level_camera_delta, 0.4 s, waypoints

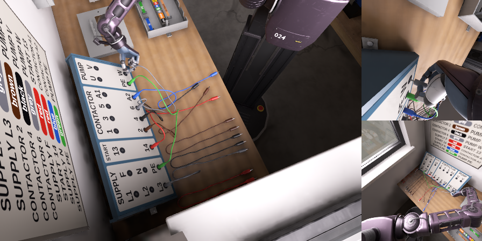R -170 885 526, 13 53 -84, 56 66 50, 1, tips 14 29 91, 15 47 92, 5 38 53, -8 37 47, -18 35 43. Base. Camera 958, 4 94 34, 100 -4 0

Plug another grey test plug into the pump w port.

R494505498499500500499t506526480i507476478m500500500r500500500l500500500 B500500500
